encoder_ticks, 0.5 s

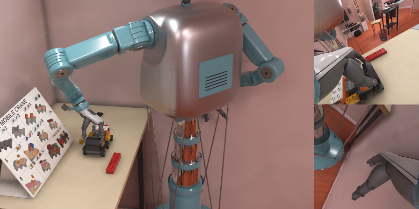R joints -50 14 -4 122 -2 -52 -10, 93 -275 -12, -28 -30 -91, 87 33 -38, 96, tips 15 -12 123, 21 106 124, 4 106 125. L joints 57 73 -106 102 -79 71 71, 151 398 78, -23 23 -94, 72 70 0, 38, tips 16 -10 124, 15 -82 125, 6 -45 63. Torso joints 436. Base. Camera -1194 1030 982, 72 -52 -45, -59 -81 -1
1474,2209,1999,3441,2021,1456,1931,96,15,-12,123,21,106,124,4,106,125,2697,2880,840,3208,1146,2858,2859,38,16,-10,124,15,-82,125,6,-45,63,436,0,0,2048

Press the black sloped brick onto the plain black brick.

1475,2207,1998,3442,2019,1454,1931,96,15,-12,123,21,106,124,4,106,125,2690,2871,840,3192,1148,2854,2849,23,17,-39,119,18,-53,119,7,-45,63,436,0,0,2048
